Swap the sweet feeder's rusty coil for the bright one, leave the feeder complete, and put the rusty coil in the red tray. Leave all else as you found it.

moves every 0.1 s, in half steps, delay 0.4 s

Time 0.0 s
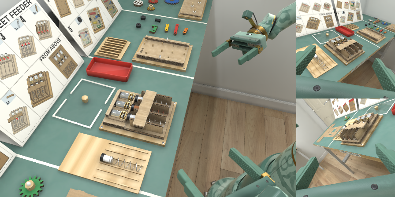C548 R563632412420520443453539579110e647562428 L527609306455524586589510544110e617570240

hold
B500498504
B499494514
B498488528
B498483542
B498478553
B497474562
B497471569
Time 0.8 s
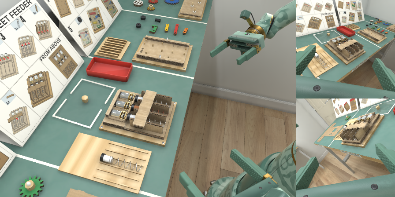C548 R561631412422520440450539578110e646562429 L528609305453524585588510546110e619570241

B498469573
B498469573
B497470571
B497472566
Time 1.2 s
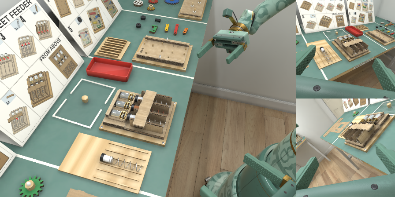C548 R551632411433520428438539568110e632562441 L536609300439524576579510560110e634570251

B498476558
B498480547
B498485535
B499491521
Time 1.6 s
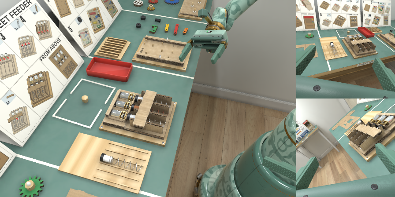C548 R537632407451520415425539553110e610562455 L547609296424524561564510576110e654570269

hold
hold
B500500500
R500498500 L500498500
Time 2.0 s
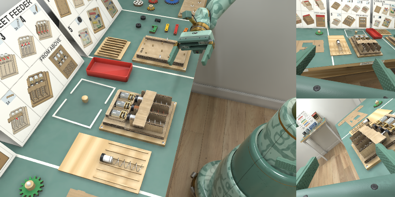C548 R529632404462520410419539543110e594562461 L554609295417524550554510584110e664570284

hold
Re506504509 Le505508495
Re509510516 Le508516491
Re510510519 Le510518490
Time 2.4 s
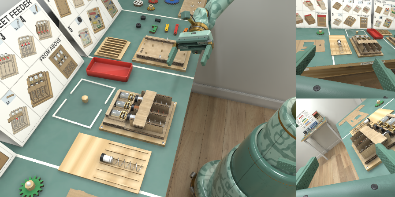C548 R529631403463520409418539542110e592562461 L554609294417524550553510584110e665570285

Re510510519 Le511518488
R500498500e510512521 L500498500e511522486
Re512514523 Le511524486
Re512514523 L500498498e512526484
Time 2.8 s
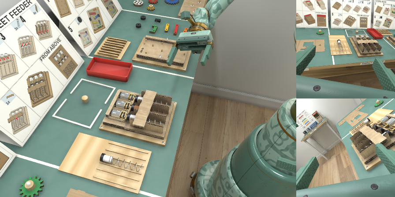C548 R529631403463520409418539542110e593563463 L554609295417524550553510584110e666572285

Re510516522 Le510528482
Re510516522 L500498498e510528480
R500498500e508516522 Le510528480
Re506514522 Le508528481
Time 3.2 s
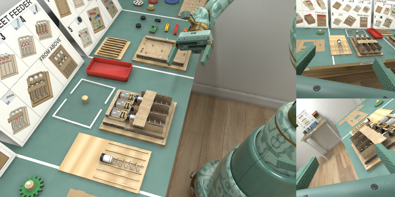C548 R529631403463520409418539542110e596566468 L554609295417524550553510584110e668576282

Re506514520 Le506528481
Re506516518 L498500500e506528481
Re505516517 Le504528480
Re503514517 L500500498e504528480
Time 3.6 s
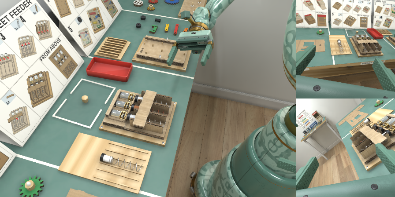C548 R529631404463520409418539542110e598569473 L554609294417524550553510584110e670582277

Re503514517 Le506528483
R500500500e503514513 Le503526484
Re502512511 Le501520486
R500500498e501508506 Le500516490
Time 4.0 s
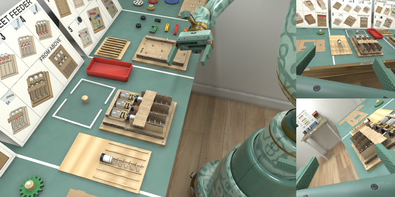C548 R529631404463520410418539543110e599572477 L554609295417524550553510584110e671589273

Re501508504 L498500500e501514494
R500502500 L498500500500498500500e501510496
Le501506496
hold
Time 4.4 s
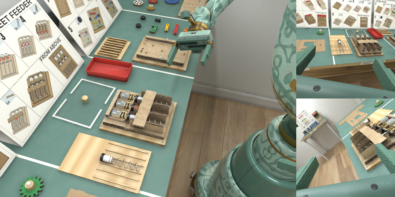C548 R529631404463520409418539542110e599575480 L554609295417524550554510584110e672594269

hold
R500500500500500500495
R497502495506496501500
R494502489512494501488
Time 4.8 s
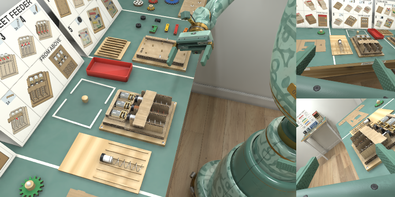C548 R529632403463520409418539542110e600576481 L554609295417524549553510584110e672596268

R490504481520490500500
R487506475527486500489
R485506472531484500500
R483504472531484500490
